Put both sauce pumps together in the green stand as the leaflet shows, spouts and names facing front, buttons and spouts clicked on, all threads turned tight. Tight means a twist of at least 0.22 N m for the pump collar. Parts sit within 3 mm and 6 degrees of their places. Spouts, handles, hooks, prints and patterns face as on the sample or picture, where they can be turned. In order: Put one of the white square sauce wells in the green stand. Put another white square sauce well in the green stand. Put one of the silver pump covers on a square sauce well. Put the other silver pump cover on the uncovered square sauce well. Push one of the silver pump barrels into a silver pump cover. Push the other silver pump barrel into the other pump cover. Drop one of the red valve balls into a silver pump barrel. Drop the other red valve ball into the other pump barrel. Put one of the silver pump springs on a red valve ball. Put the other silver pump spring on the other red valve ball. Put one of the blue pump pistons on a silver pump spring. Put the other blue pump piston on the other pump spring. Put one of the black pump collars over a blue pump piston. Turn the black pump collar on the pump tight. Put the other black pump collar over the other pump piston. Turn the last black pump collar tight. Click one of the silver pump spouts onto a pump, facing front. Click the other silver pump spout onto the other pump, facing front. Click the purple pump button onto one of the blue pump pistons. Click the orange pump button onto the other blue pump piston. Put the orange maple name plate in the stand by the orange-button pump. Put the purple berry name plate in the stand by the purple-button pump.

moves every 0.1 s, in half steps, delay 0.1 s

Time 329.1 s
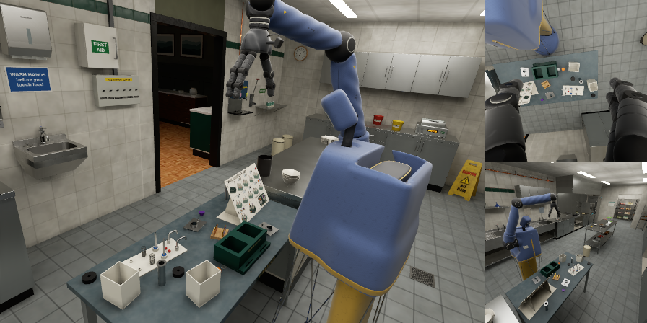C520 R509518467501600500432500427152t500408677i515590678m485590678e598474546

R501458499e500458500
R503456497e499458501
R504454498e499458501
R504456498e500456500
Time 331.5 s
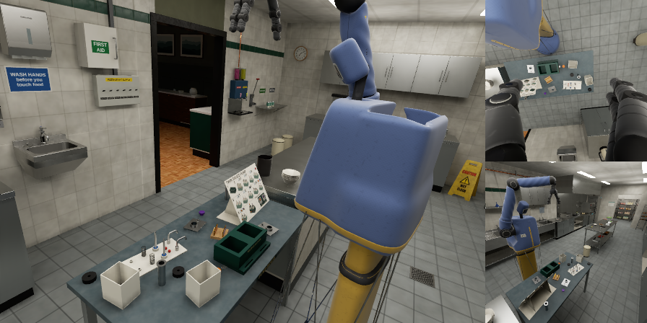C520 R509475467501600500432500427152t500408677i515590678m485590678e599428545

hold
B497504503
B492511511
B486521520
B479530529
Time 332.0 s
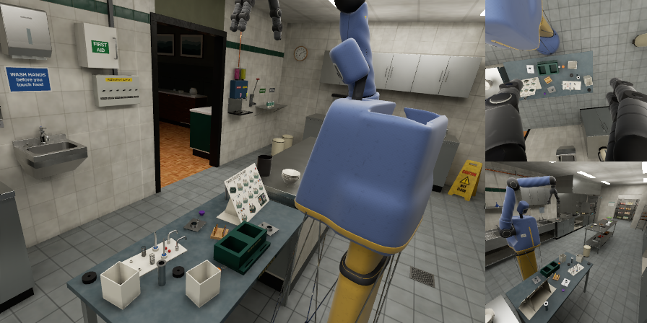C520 R510475465500600499432500426152t500408677i515590678m485590678e598428543

B472538536
B467544542
B464549547
B461553551
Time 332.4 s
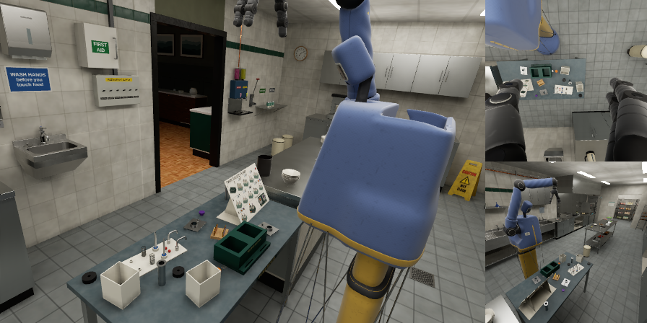C520 R512475433501600500440500420152t500408677i515590678m485590678e592428520

B459555553
B459554552
B461552551
B464549547
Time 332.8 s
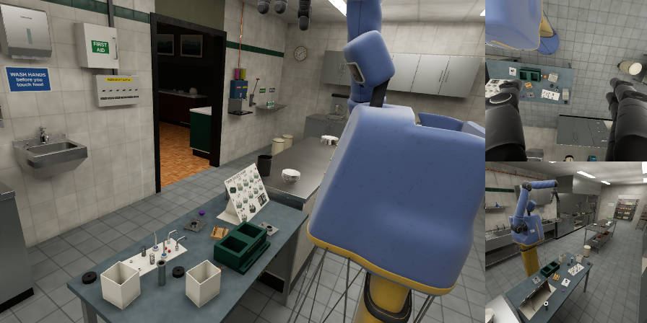C520 R522475390500600500453500412152t500408677i515590678m485590678e589428489

B468544542
B473537535
B479529527
B486520519
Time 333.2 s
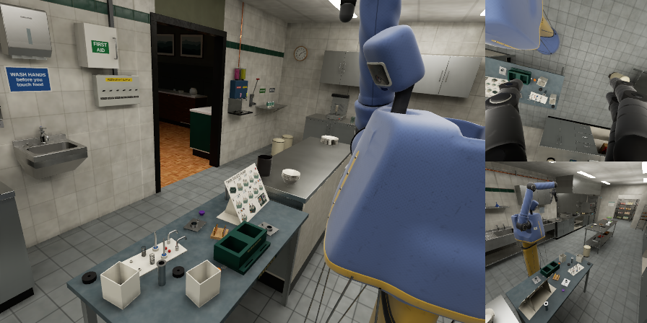C520 R535475354500600501464501407152t500408677i515590678m485590678e588428462

B493510510
hold
hold
hold
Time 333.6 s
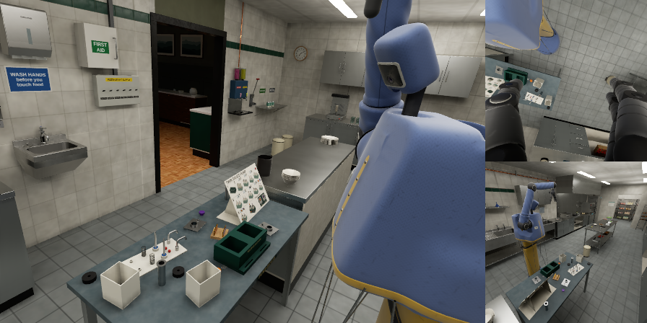C520 R540475345500600501468501405152t500408677i515590678m485590678e590428455

hold
hold
hold
hold
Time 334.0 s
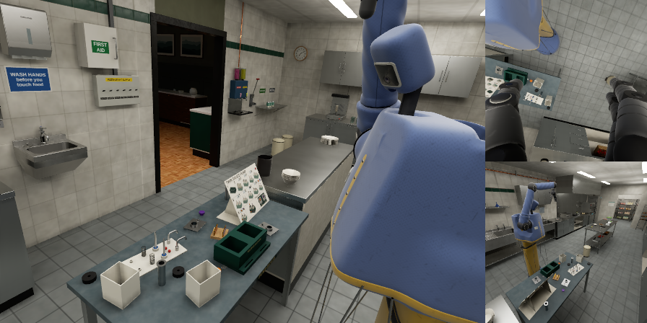C520 R539475346501600500468500405152t500408677i515590678m485590678e589428454

hold
R502498504
hold
hold
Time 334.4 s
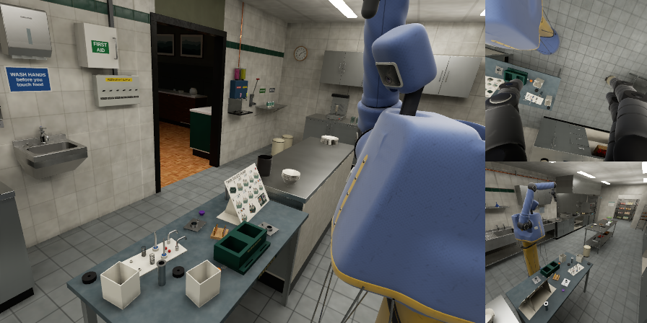C520 R539475346500600500468500405152t500408677i515590678m485590678e589428454

R504498498500502500500
R501498499500504500500
R497498500499508499500
R490500502498514496500
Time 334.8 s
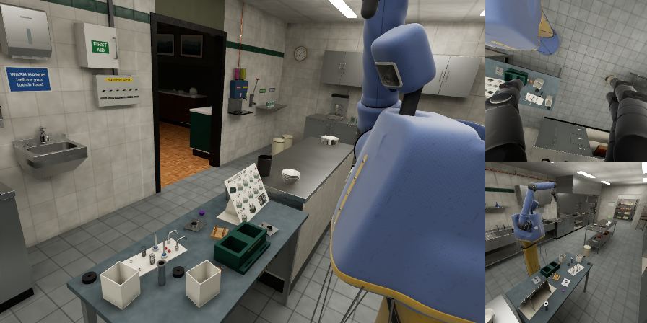C520 R539475346501600500466500406152t500408677i515590678m485590678e589428454

R485500505497518494500
R482500505497522494500
R479500505497528494500
R476500505495532493500
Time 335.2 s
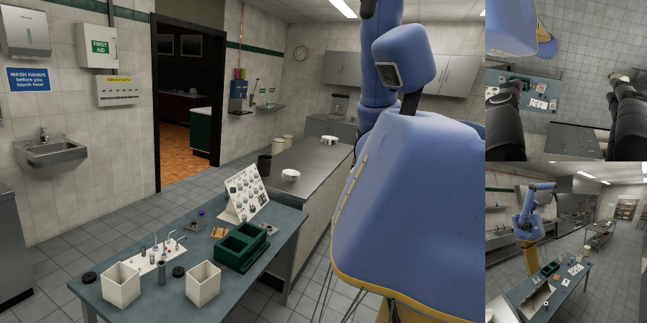C520 R536475347504600498455500411152t500408677i515590678m485590678e586429456

R471502506497536492500
R465502506497540492500e464510516
R459506506497544489500
R454506509496548486500
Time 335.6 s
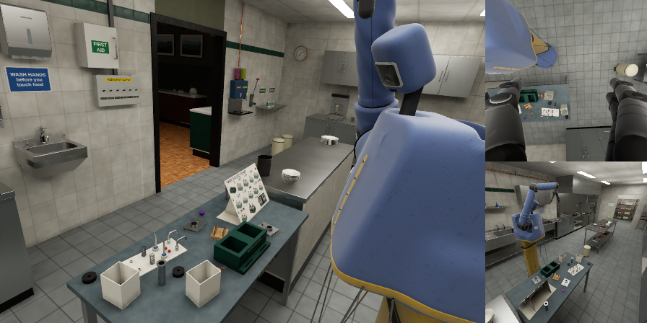C520 R529476348509599494433502426152t500408677i515590678m485590678e580430459

R450508511496552486500
R447510514498556485500
R444512514499558483500
R438516515500562482500
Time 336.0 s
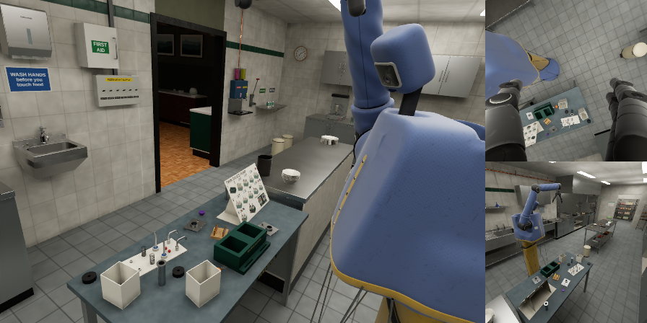C520 R518478350517598487411510456152t500408677i515590678m485590678e572433464

R431520516502566480500
R426524519503568479500
R423528522503572476500
R421532525504574474500
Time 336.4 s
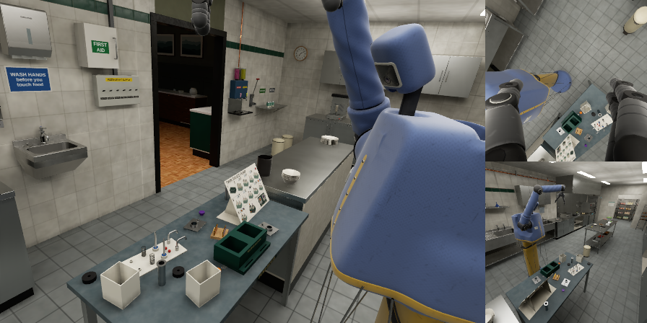C520 R503482353524595479403525501152t500408677i515590678m485590678e561437470

R416538527507576474500
R414544530510578471500
R414550533510578468500
R410556537511580467500
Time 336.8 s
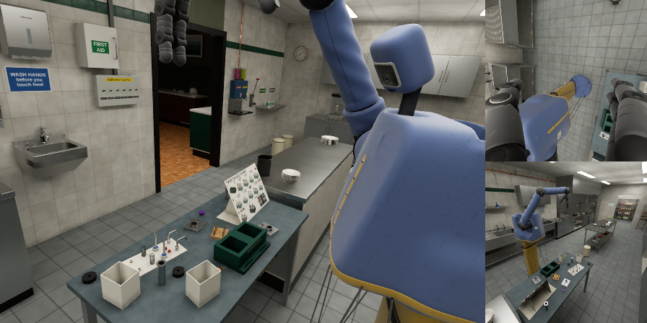C520 R485491359529590469426542552152t500408677i515590678m485590678e550443477

R409564542515580465500
R409570544518582462500
R410578546519582461500
R413586551521582459500
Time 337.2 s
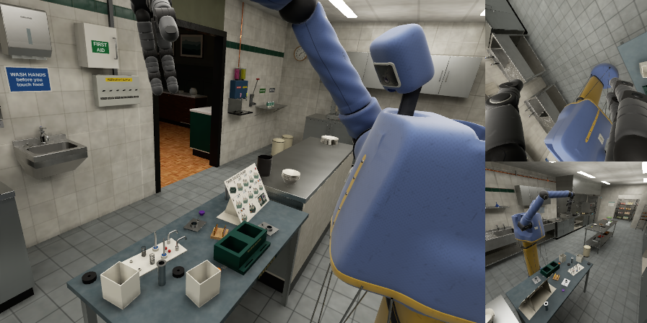C520 R465504368533586460481548586152t500408677i515590678m485590678e538452485

R415594555523582459500
R415600555523584459500e446554533
R417608547522582461500e446558530
R421612537519576464500e446564521
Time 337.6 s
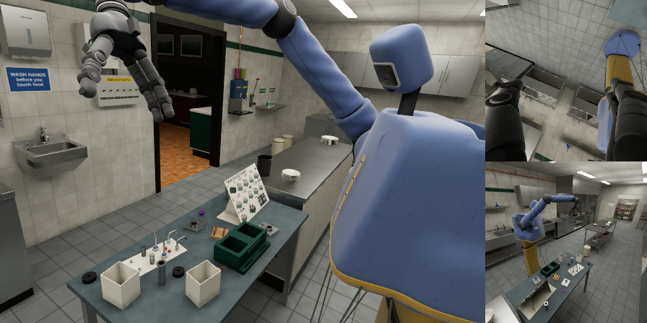C520 R446524379532582453548529583152t500408677i515590678m485590678e526463493

R425614527517572467500
R426616517515568471500
R428616511514564475500
R434618508514560478500
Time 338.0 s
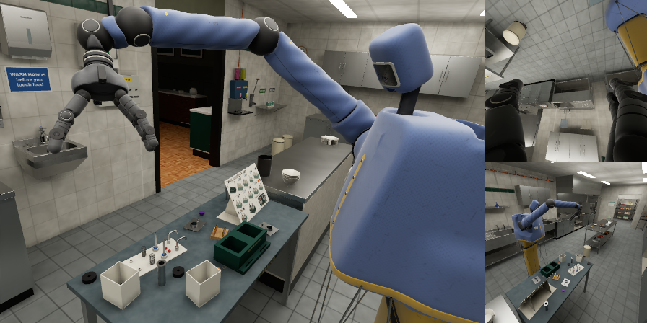C520 R429548386527580447588502547152t500408677i515590678m485590678e514477497

R438620515516560477500
R442622520517562478500
R442624531517564478500
R443626545520568478500
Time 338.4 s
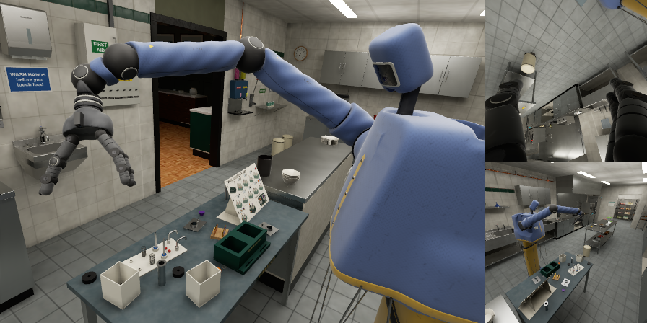C520 R414574390518582446598481504152t500408677i515590678m485590678e505493498

R444626560521570476500
R446622569523572478500
R452618575522570479500
R459612576522568482500
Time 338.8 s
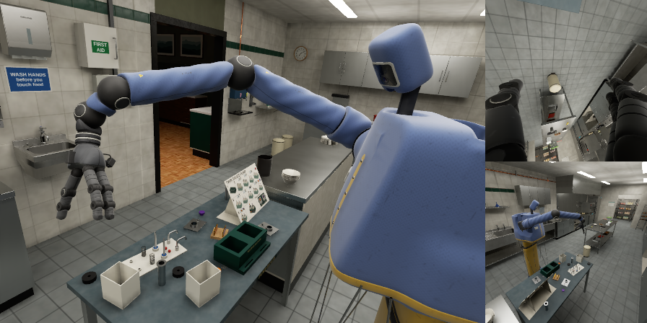C520 R402602402508587452582467453152t500408677i515590678m485590678e498508500

R467608578522564482500e480564498
R474602576520562483500e483558495
R480596576521558486500
R488592576521554486500
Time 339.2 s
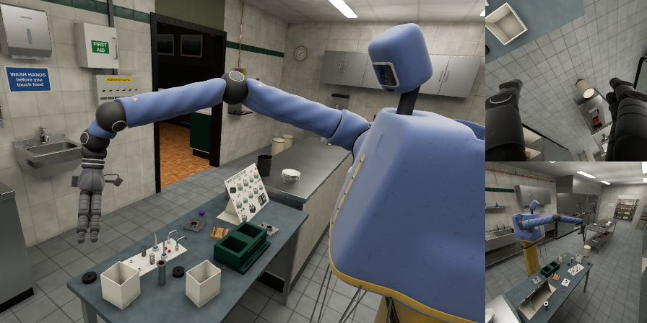C520 R394625419500593463545467417152t500408677i515590678m485590678e494521503

R494586573519552488500
R498580568519550490500
R503576565519546490500
R507568561518540492500
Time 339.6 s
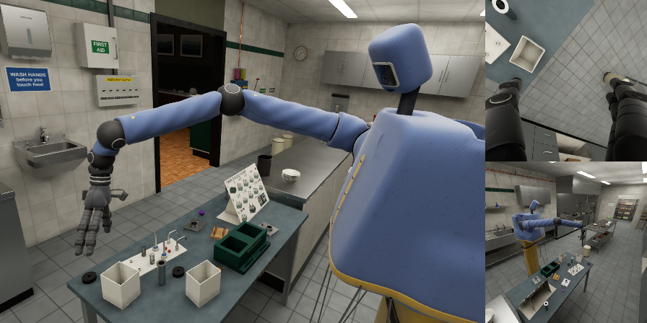C520 R391645435497597476507476403152t500408677i515590678m485590678e492532505

R509562556517536493500
R510554552515534495500
R511550548515532495500
R511542542514528496500
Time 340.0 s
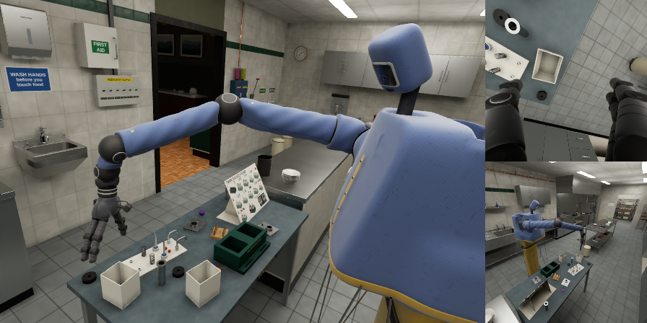C520 R392659448498599488478488403152t500408677i515590678m485590678e491541506

R512536535511522497500
R511528529510518498500
R511524523510516498500
R508518518507512498500
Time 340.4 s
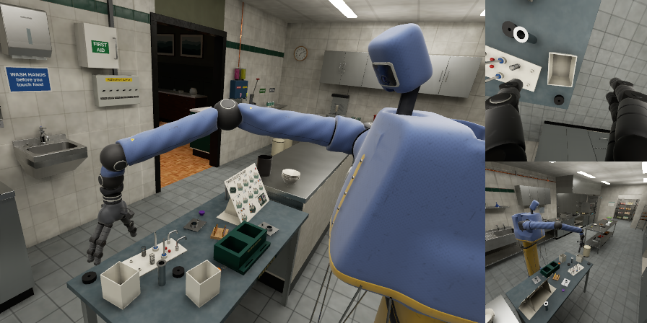C520 R394667456499600496462496408152t500408677i515590678m485590678e490546506

R505512512504508498500
R505506507503506500500
hold
hold
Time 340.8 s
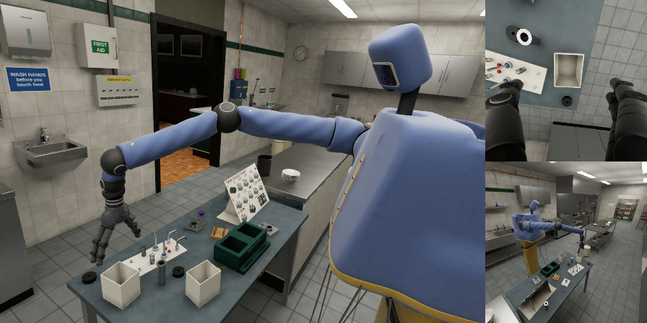C520 R395670460500600499455500411152t500408677i515590678m485590678e490548506

hold
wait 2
R506496497
hold
hold
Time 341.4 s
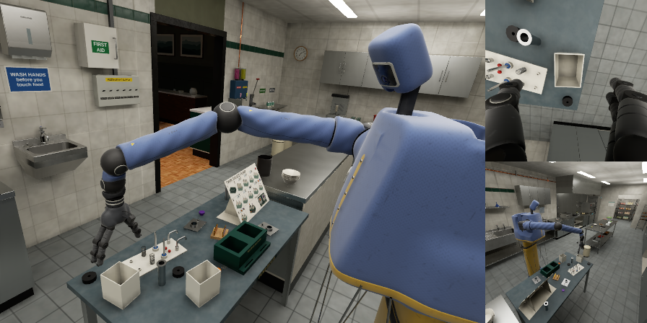C520 R395670460500600500455500411152t500408677i515590678m485590678e490548506

hold
R503490497t500506500i500494500m500494500
R501492496t500512500i500488500m500488500
R501522493500498500500t500511500i500489500m500489500
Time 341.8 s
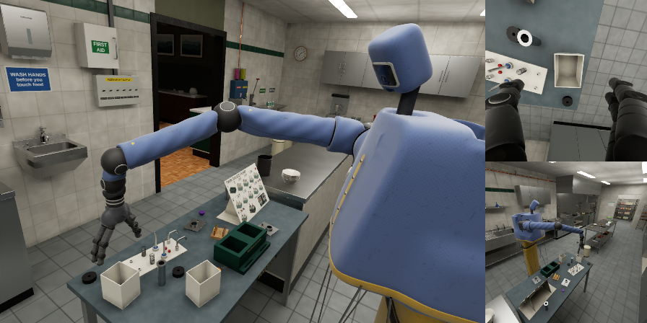C520 R396669459500600500455500411151t500412677i515586679m485586679e490548506

R500558492t500509499i500490499m500490499
R501576490500498500500t500507500i500489500m500489500e494556465
R500572492501498501500t500506500i500489500m500489500e497552465
R501554493501498501500t500506500i500495500m500495500e497548470
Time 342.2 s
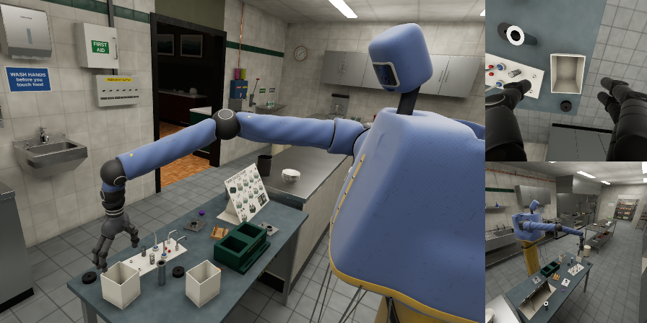C520 R395682458501600500456500410124t500425677i515571678m485571678e489554502

R503534494t500507500i500496500m500496500
R501512499t500502500i500497500m500497500
R503502500t500515501i500483500m500483500
Rt500502500i500499500m500499500
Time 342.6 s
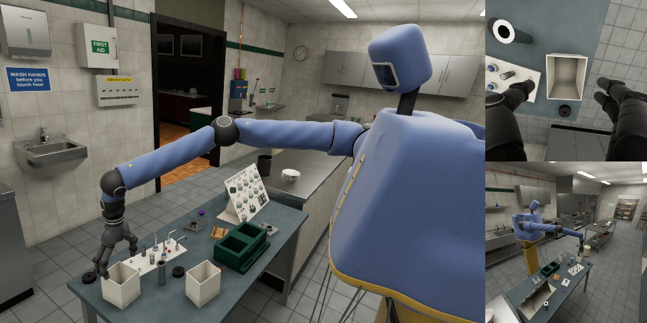C520 R395688457500600500457500410111t500431677i515565678m485565678e489560499

Rt500507500i500496500m500496500
R503500500t500496499i500507500m500507500
R501516499
R501536499e502550480
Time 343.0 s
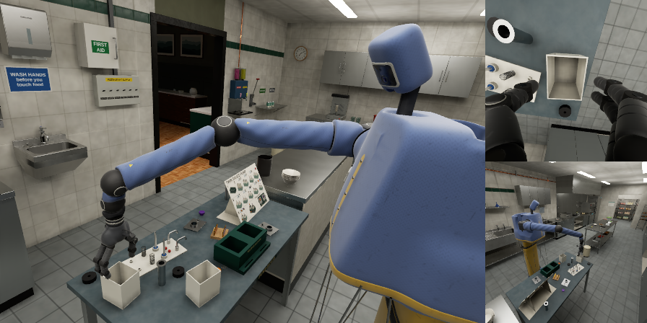C520 R395689458500600500456500410103t500436677i515562679m485562679e489560500

R504550498e503564479
R504556498
R501542499
R504530498
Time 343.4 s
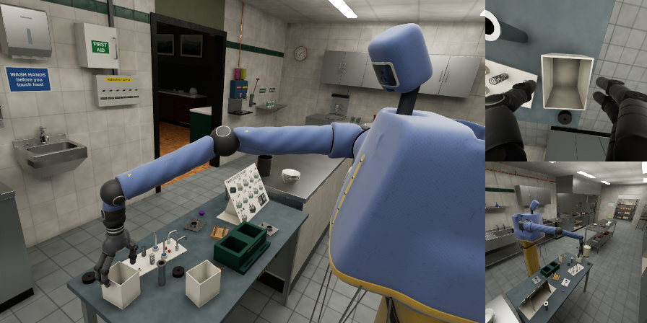C520 R395700458500600500456500410107t500434677i515564679m485564679e489570497

R504508498
hold
hold
R503498500
